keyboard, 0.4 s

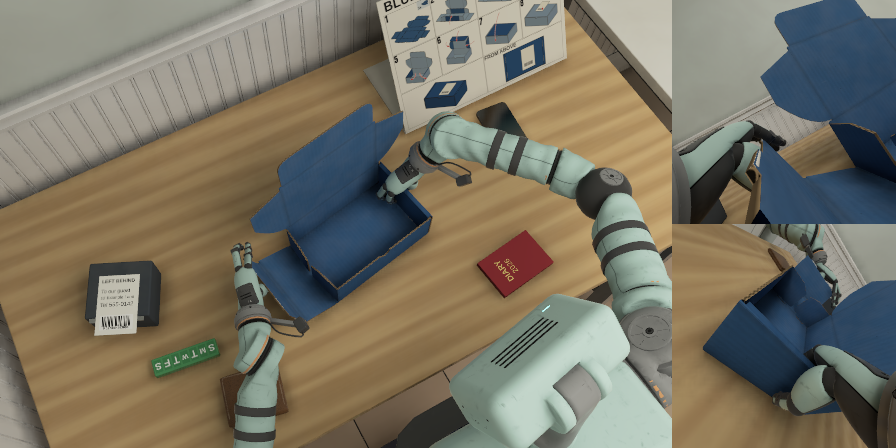R 104 1300 638, -2 100 9, -90 2 -43, 6, tips 8 33 103, 17 50 105, 4 53 104. L -174 1257 470, 5 74 67, 43 59 -68, 77, tips 13 6 104, 17 -83 106, 3 -85 105. Base. Camera 1323, -2 91 41, 100 2 0

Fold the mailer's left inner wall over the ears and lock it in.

R> a7 w4 q8 z9 thumb 0 -6 0 index 0 5 0 middle 0 5 0 L> a15 f2 s17 thumb -1 1 0 index 0 -1 0
